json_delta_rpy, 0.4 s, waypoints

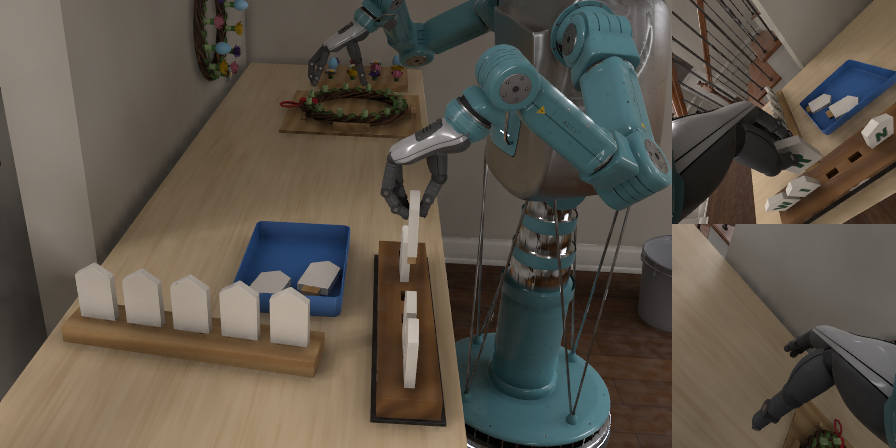R 479 -197 203, 0 0 -100, 100 0 0, 96, tips 15 -12 123, 21 106 124, 4 106 125. L 429 550 226, 0 0 -100, -99 13 0, 7, tips 15 -34 124, 26 -55 126, 7 -56 125. Base. Camera 611 1462 658, -7 -89 -45, -100 7 2

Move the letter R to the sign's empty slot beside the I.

{"right": {"position": {"x": 0.1, "y": 0.2, "z": -0.1}}, "left": {"position": {"x": -1.1, "y": 0.4, "z": -62.3}, "rotation": {"roll": 0.0, "pitch": -1.3, "yaw": 2.8}, "grip": 0.00, "thumb": {"thumb_x": 7.0, "thumb_y": -43.0, "thumb_z": -24.0}, "index": {"index_x": -7.7, "index_y": 23.9, "index_z": -12.0}, "middle": {"middle_x": -2.2, "middle_y": 18.8, "middle_z": -10.7}}, "base": {"forward": 0.0, "left": 0.1, "turn_left": 0.0}}
